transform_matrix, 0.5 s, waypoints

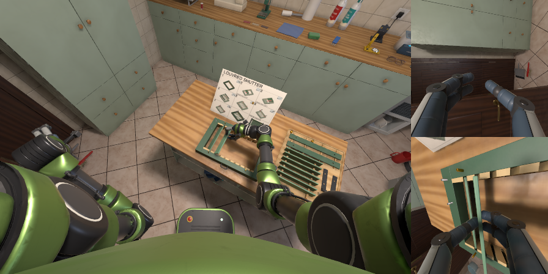R 601 -130 80, 24 49 -84, -39 -74 -54, 0, tips 0 -8 144, 12 9 146, -12 9 146. L 391 590 422, 64 72 -26, -20 -17 -96, 20, tips 0 19 146, 12 -18 147, -12 -18 147. Base. Camera 99 2 931, 49 1 -87, 2 -100 0
right matrix: 0.892 -0.385 0.237 0.601 -0.452 -0.745 0.490 -0.130 -0.013 -0.545 -0.839 0.080; gripper: 0.000; thumb: 0.000 -0.008 0.144; index: 0.012 0.009 0.146; middle: -0.012 0.009 0.146
left matrix: 0.739 -0.204 0.643 0.391 -0.673 -0.166 0.721 0.590 -0.040 -0.965 -0.260 0.422; gripper: 0.020; thumb: 0.000 0.019 0.146; index: 0.012 -0.018 0.147; middle: -0.012 -0.018 0.147
base: 0.000 0.000 0.000

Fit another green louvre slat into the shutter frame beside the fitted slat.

right matrix: 0.892 -0.386 0.236 0.607 -0.452 -0.750 0.483 -0.133 -0.009 -0.537 -0.843 0.073; thumb: 0.000 0.019 0.128; index: 0.012 -0.015 0.133; middle: -0.012 -0.016 0.132
left matrix: 0.738 -0.204 0.643 0.391 -0.673 -0.166 0.721 0.590 -0.041 -0.965 -0.260 0.422
